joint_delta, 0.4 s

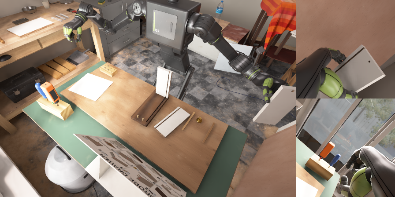R joints 17 51 16 119 61 -69 3, 499 -356 1109, 48 11 -87, 84 22 49, 9, tips 18 30 106, 18 64 107, 7 43 74, -10 40 66, -21 39 60. L joints -30 46 54 126 -4 -72 137, 326 667 1147, 88 45 -16, 46 -89 0, 78, tips 14 -1 125, 24 -95 125, 6 -95 125, -10 -42 56, -22 -42 51. Torso joints 446. Base. Camera 942 501 1594, -54 -39 -74, -60 80 1

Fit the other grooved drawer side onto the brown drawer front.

R497500503498502501497501t500500500i500500500m500500500r500500500l501500499 L501501498502498497500485t504455494i498524500m500524497r500500500l500500500 B500495496
